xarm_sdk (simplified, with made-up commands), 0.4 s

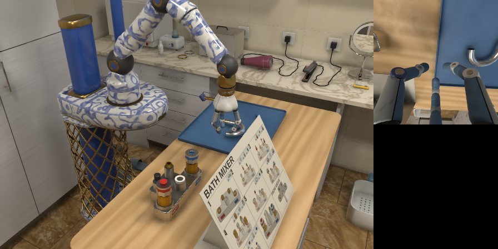R 534 8 123, -1 0 -100, 39 92 0, 33, tips 0 -25 147, 21 13 147, -21 12 147. Base. Camera 977 -1018 810, -44 74 -52, 86 50 -2
arm.set_servo_cartesian([534.2, 7.8, 123.2, 179.9, -0.5, 156.8])
arm.set_gripper_position(199)
arm.move_thumb(0.0, -24.5, 146.6)
arm.move_index(21.2, 12.7, 147.1)
arm.move_middle(-21.4, 12.2, 146.7)
base.move(0.0, 0.0, 0.0)

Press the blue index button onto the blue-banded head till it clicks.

arm.set_servo_cartesian([540.9, 108.2, 103.7, 179.9, -0.4, 156.8])
arm.set_gripper_position(198)
arm.move_thumb(0.0, -24.4, 146.8)
arm.move_index(21.3, 12.8, 147.1)
arm.move_middle(-21.7, 12.5, 146.7)
base.move(0.0, -0.2, 0.0)
